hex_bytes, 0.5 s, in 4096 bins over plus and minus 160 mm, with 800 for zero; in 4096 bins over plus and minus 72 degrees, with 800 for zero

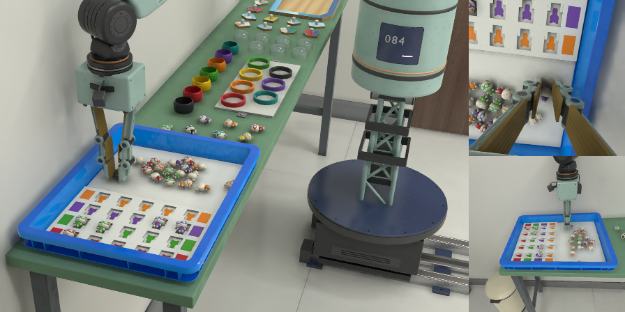R -232 809 1297, 0 100 0, -95 0 30, 21. Camera 847, 1 51 86, 100 -3 0

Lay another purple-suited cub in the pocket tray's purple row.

A827E362180C9DA7F2E44
